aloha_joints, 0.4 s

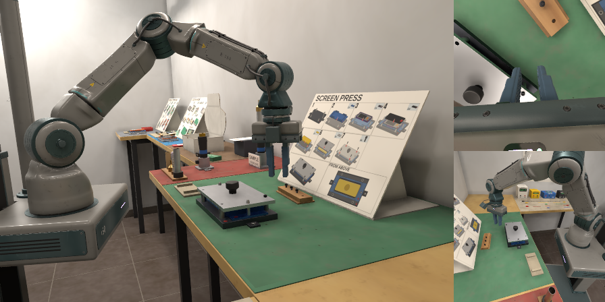R joints -36 45 -59 97 43 63 77, 589 -31 90, 1 1 -100, 92 -40 0, 22. Torso joints 444. Base. Camera 430 -882 283, 4 99 -16, 100 -5 -6
[-0.623, 0.791, -1.029, 1.688, 0.759, 1.107, 1.346, 0.20, 0.444, 0.000, 0.000, 0.000]

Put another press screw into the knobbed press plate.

[-0.543, 0.755, -0.834, 1.585, 0.621, 1.079, 0.660, 0.20, 0.443, 0.000, 0.000, 0.000]
